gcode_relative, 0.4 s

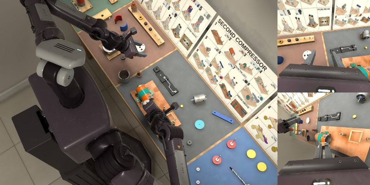R 329 6 147, 19 67 -72, 27 -74 -62, 7. L 431 276 145, 63 -11 -77, -18 -98 0, 55. Base. Camera 99 -461 1516, 14 37 -92, 87 -49 -7

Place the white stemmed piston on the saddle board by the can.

T1 G91 G1 X3.9 Y-1.2 Z0.4 A0.3 B29.0 C-24.8 S0.0
